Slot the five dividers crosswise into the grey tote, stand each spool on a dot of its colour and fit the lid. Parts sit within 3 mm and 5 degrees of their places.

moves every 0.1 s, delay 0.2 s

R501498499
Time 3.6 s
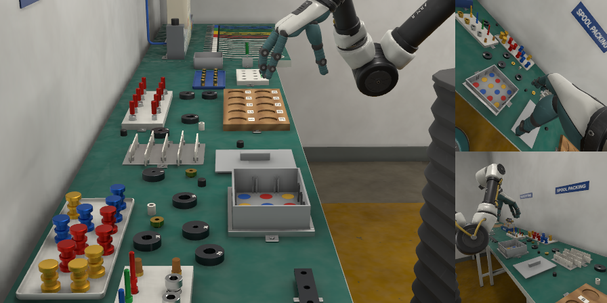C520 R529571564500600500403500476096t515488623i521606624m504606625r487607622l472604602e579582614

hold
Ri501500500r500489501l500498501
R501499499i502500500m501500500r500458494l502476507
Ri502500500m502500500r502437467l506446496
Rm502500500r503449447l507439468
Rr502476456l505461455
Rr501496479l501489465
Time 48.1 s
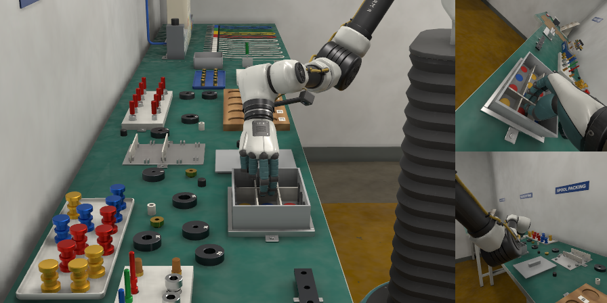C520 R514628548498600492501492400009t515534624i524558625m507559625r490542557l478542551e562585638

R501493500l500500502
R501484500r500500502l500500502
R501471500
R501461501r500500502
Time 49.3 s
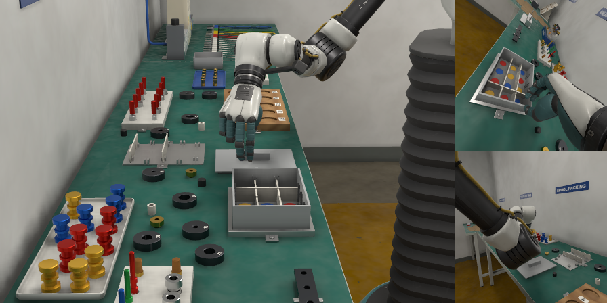C520 R504613561497600493473492404013t515533624i524560625m507561625r490541566l479540559e555582651

R474500534500522500500
R473499534500522500500
R473500534500522501500
R473500533500522501500
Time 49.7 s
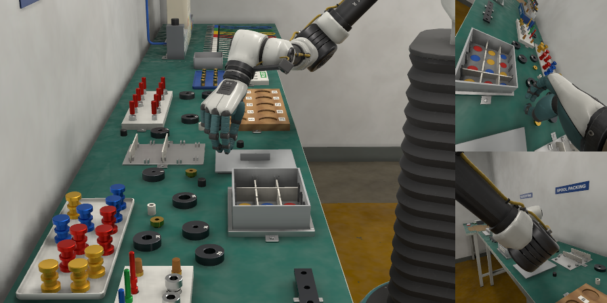C520 R493613574495600494447492416013t515533624i524560625m507561625r490540566l479539560e551579663

R474500533500523500500
R474499534500523500500
R473500534500522500500
R473500534500522501500
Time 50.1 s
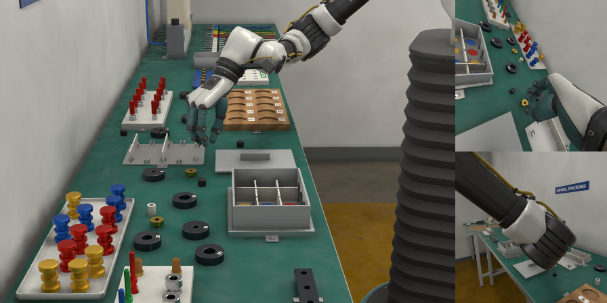C520 R483614587493600495425492435013t515533624i524560625m507561625r490540566l479539560e548574672

R473500533500522500500
R474500534500523500500
R474500533500522500500
R473500534500522501500
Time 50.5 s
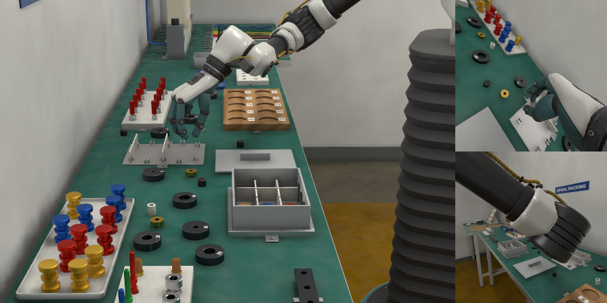C520 R472614600492600497409492459013t515533624i524560625m507561625r490540566l479539560e545569678

R474500533500522501500
R476500531500520501500
R481502524500516500500
R487507516501511500500
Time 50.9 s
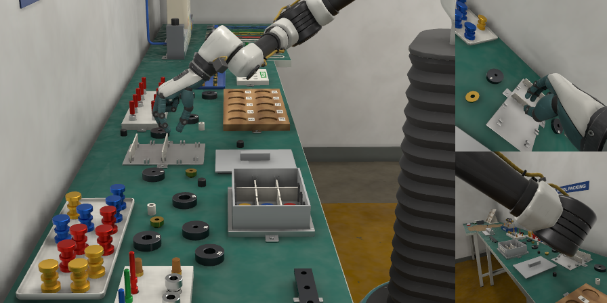C520 R462615612491600499401491486013t515533624i524560625m507561625r490540566l479539560e543566679

R494510508500506500500
R499508503
R501504501
hold
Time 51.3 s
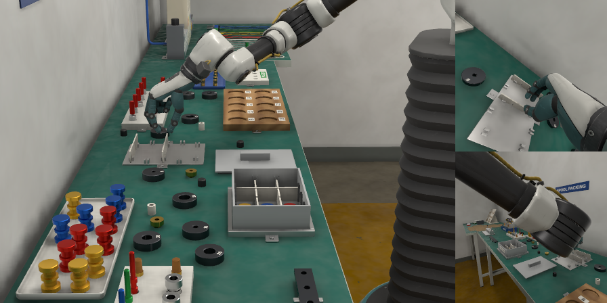C520 R457618618492600500400492500013t515533624i524560625m507561625r490540566l479539560e543567676

hold
hold
R501506500
R501514500
R501520501501501500500
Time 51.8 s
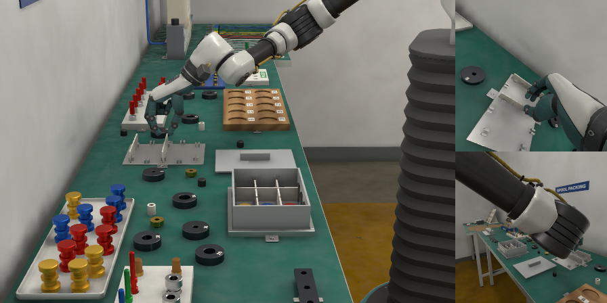C520 R457619618491600500400491500013t515533624i524560625m507561625r490540566l479539560e544568676

R501519501
R502513500
hold
hold
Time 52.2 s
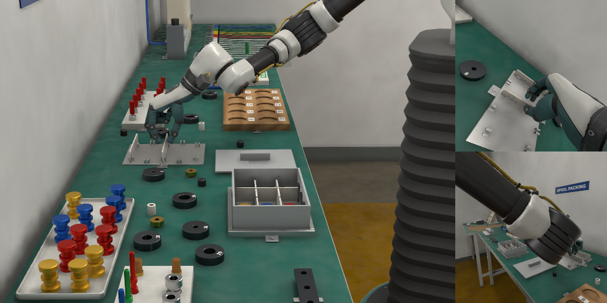C520 R457626619492600501400492500013t515533624i524560625m507561625r490540566l479539560e546572673

hold
Rt500504500i500496500m500495500
hold
Rt500504500i500496500m500494500
Rt500504500i500495500m500494500
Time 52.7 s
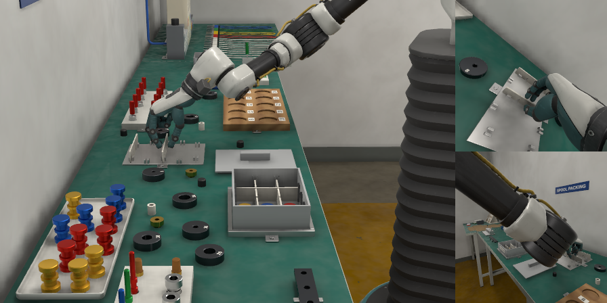C520 R457628618491600501400491500011t515533624i524559625m507560625r490540566l479539560e547573672

Rt500504500m500494500
Rt500504500i500495500
Rt500503499i499499500m499498499l500500499
Rt501508497i499498498m499497497r500500498l500501498
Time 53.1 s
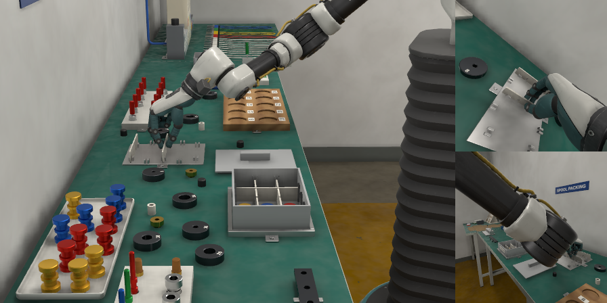C520 R457628618491600501400491500001t515538625i524554626m507553626r490540566l479539560e547573672

Rt501512495i498496497m499495496r500500497l501500497
Ri499496498l501500497
R501496500i499495498m500493497r500500497l501500497
R501489500r500500497
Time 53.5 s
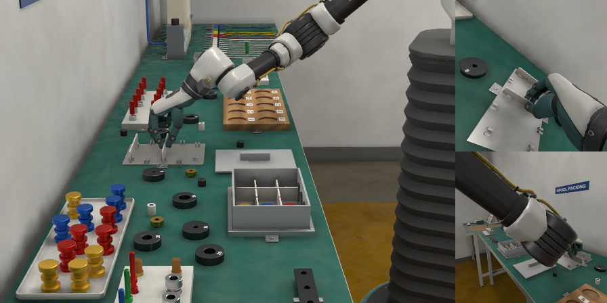C520 R457628618491600501400491500000t515539624i524553625m506553625r490540565l479539558e547573672

R502480499500499500500t501510497l500500498
R506471493500495500500r500500497l500500498
R512468484500491500500
R520473474500486500500i499496499r499500497l500501498
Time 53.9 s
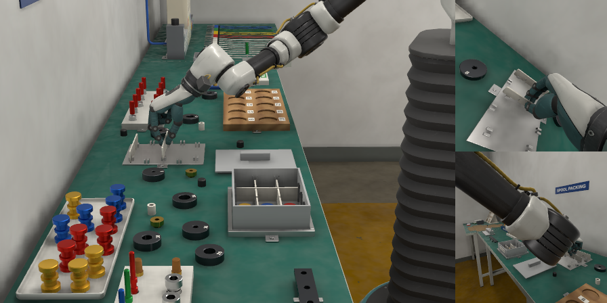C520 R457625618491600501400491500000t515539624i524553625m507553625r491540561l479539555e546571673

R525483467500482500500
R528490463500479500500
R527492462499479500500r500501498l500501499
R527491462499479499500
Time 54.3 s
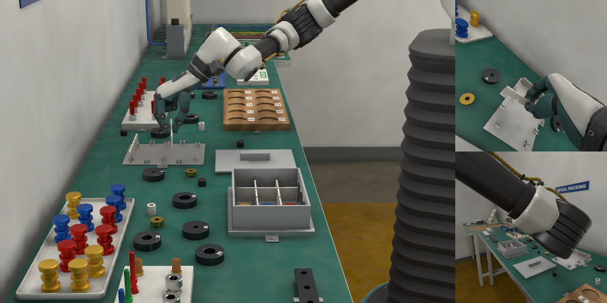C520 R463615610491600499402491484000t515539624i524553625m507552625r490540558l479540553e544568677

R528491463500479499500
R528491463500479500500r500502499l500501499
R528491463500479500500
R527491462500479500500
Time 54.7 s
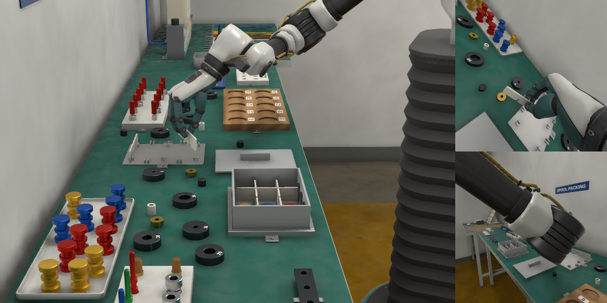C520 R473613596492600497410492458000t515539624i524553625m507552625r490541557l478541552e546571674

R527491463500479500500
R528493463499479500500
R527493463499479499500
R527495463500479499500
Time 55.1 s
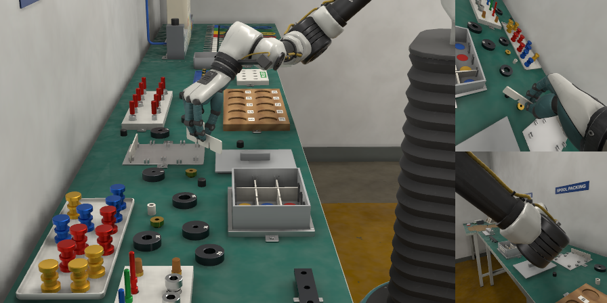C520 R483610582493600495424492435000t515539624i524553625m507552625r490543556l478542551e549576667

R527496463500479500500
R528497463500479500500
R527497463500479500500
R527497463500479500500
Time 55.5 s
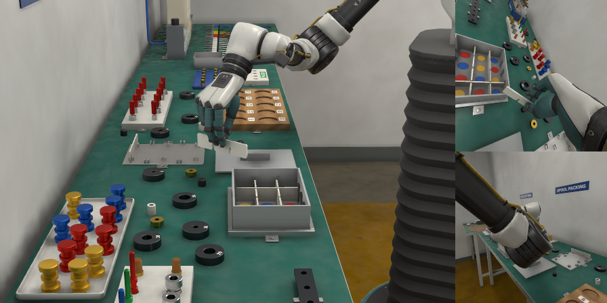C520 R493609568495600493445492417000t515539624i524553625m507552625r490543556l478542551e552580656

R527497463500479500500
R528497464500479500500
R527497464500480500500
R526497466499481500500
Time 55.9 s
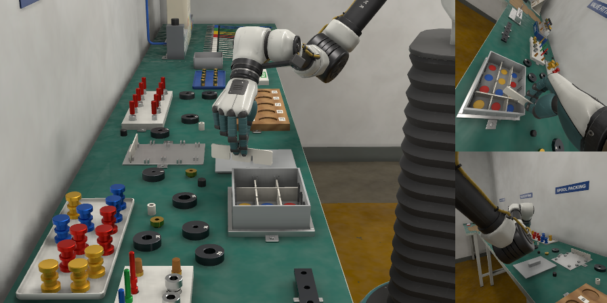C520 R503608554497600492469492405000t515539624i524553625m507552625r490543556l478542551e556582643

R522498470499483500500
R516503480500488500500
R510508489500493500500
R505509496
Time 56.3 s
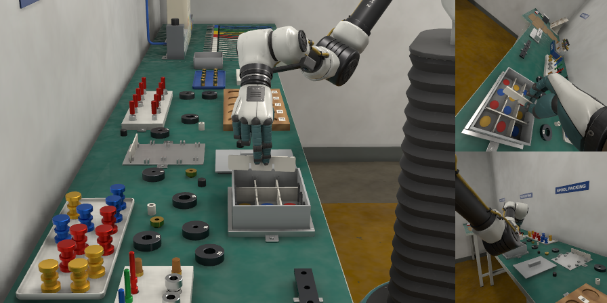C520 R512608540500600492494492401000t515539624i524553625m507552625r490543556l478542551e560580629

R502505499
R501502500
hold
hold
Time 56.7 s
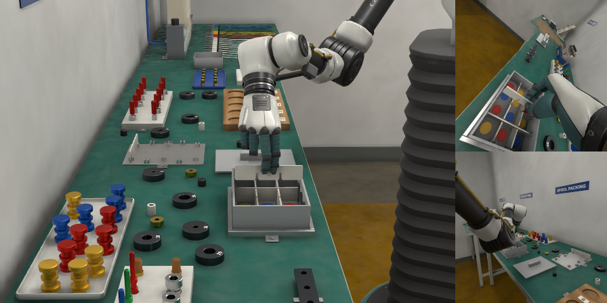C520 R514611537500600492500492400000t515539624i524553625m507552625r490543556l478542551e561580626

hold
R501497500500498496500
R500498499500497493500
R499500499500497494500
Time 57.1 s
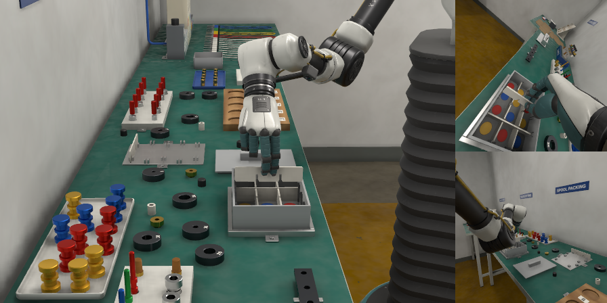C520 R514612537500600492500492400000t515539624i524553625m507552625r490543556l478542551e561580626

R500504500
R500505501500500499500
R500504501
R500503501
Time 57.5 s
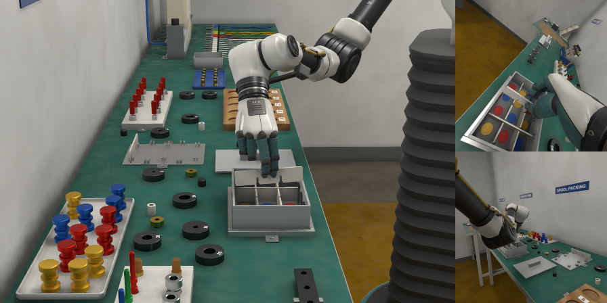C520 R514613537507599492503492400000t515539624i524553625m507552625r490543556l478542551e559577624

R501504501499500501500
R502505501499500503500
R504505500500500505500
R504505500500500506500
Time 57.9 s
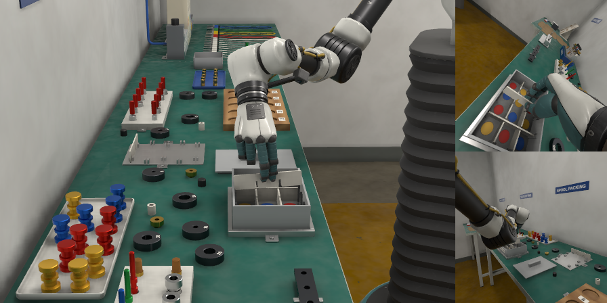C520 R514616537507599491502491400000t515539624i524553625m507552625r490543556l478542551e559577624

R504505500500500505500
R503506501
R502506501
R501504501
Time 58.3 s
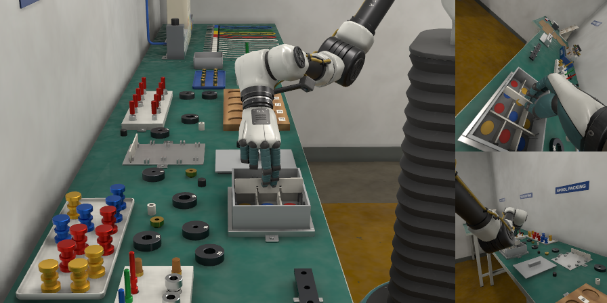C520 R514618537501600491503491400000t515539624i524553625m507552625r490543556l478542551e562580625

hold
R501498500
hold
hold
R501503501
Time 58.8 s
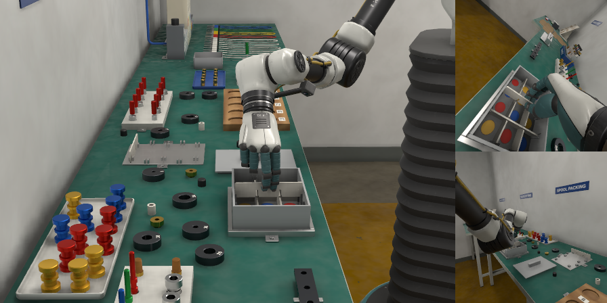C520 R514620537500600491503491400000t515539624i524553625m507552625r490543556l478542551e562580625

R501509501
R502514501
R502515500
R501513500
R501509500
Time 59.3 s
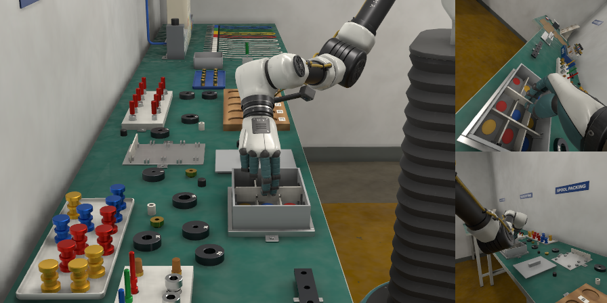C520 R514623537501600491503491400000t515539624i524553625m507552625r490543556l478542551e563580625

R501504501
hold
hold
Rt501508497i499497499m499495498
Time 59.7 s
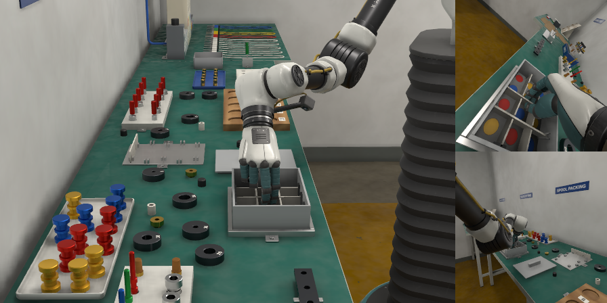C520 R514628537501600491503491400000t515539624i524553625m507552625r490543556l478542551e563581625

Rt500503499i500499499m500498499
Rt500499500i500501500m500501500
Rt500497500i500503500m500503500
Rt500495500i500505500m500505500
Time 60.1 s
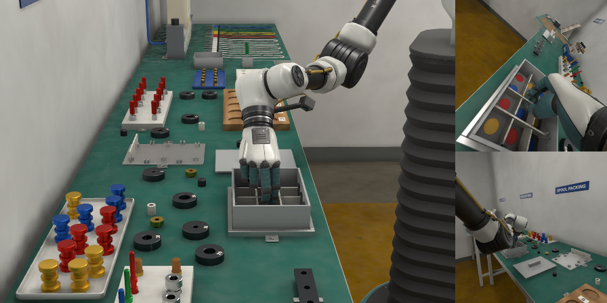C520 R514628537500600491503491400000t515539624i524553625m507553626r490543556l478542551e563581625

Rt500494500i500506500m500508500r500500503l500498504
Rt500497500m499506500r500499504l500499503
Rm499503500r500498507l501498506
R502496500r500499504l501500503
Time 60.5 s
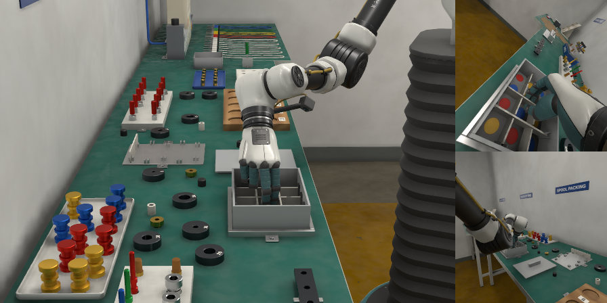C520 R514628537500600491503491400009t515534624i524558625m507558625r490543557l478541552e563581625

R502489500r500500504l500500503
R501479500r500500502l500500502
R501468501r500500502
R499462502r500500502
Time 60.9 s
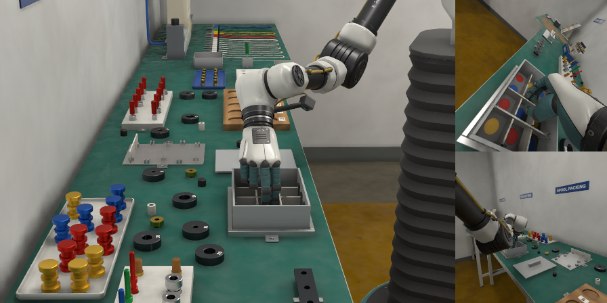C520 R514627537501600491503491400013t515533624i524560625m506561625r490541563l478540557e564581625

R492466510500505500500r500500502l500500501
R482476520500511500500r500499501
R474489531500517500500
R469495535500520500500l501499501
